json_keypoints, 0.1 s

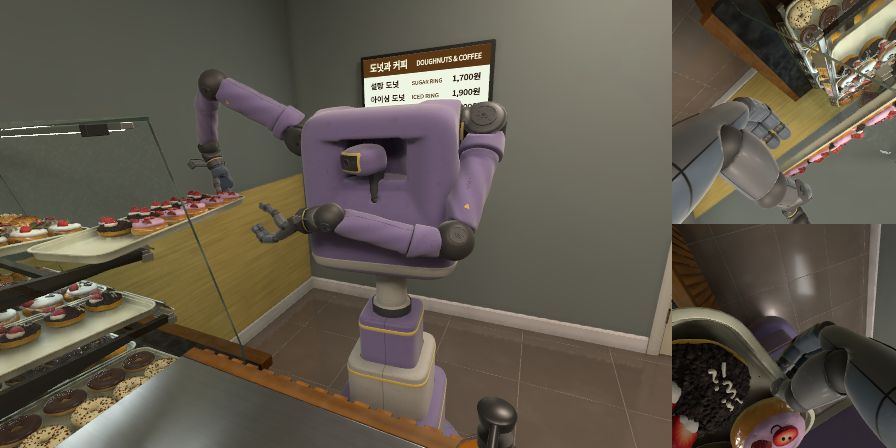R 31 -611 1156, 68 50 -54, -64 6 -76, 0, tips 17 36 104, 26 51 105, 7 51 105. L 284 -276 1170, -8 -90 43, 9 42 90, 52, tips 17 -6 106, 26 -74 107, 7 -74 107. Camera 1048 269 1422, -88 -38 -29, -38 92 -6
{"right": {"points": [-51.1, -671.4, 1220.8, 37.0, -612.0, 1164.0, 24.1, -610.8, 1148.8], "thumb": [17.0, 35.6, 104.3], "index": [26.3, 51.1, 105.2], "middle": [7.2, 51.1, 105.2]}, "left": {"points": [293.4, -167.6, 1118.9, 287.2, -260.2, 1203.1, 280.5, -290.8, 1137.8], "thumb": [16.8, -6.2, 105.7], "index": [26.3, -74.2, 106.6], "middle": [7.2, -74.2, 106.6]}}

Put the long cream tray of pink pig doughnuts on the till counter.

{"right": {"points": [-51.5, -653.9, 1221.2, 37.4, -594.4, 1165.8, 24.8, -593.2, 1150.4], "thumb": [17.0, 62.4, 89.5], "index": [26.3, 30.6, 93.6], "middle": [7.2, 40.7, 101.4]}, "left": {"points": [293.6, -167.3, 1118.9, 287.3, -260.1, 1202.9, 280.7, -290.5, 1137.9], "thumb": [16.8, -6.4, 105.7], "index": [26.3, -74.5, 106.7], "middle": [7.2, -74.0, 106.5]}}
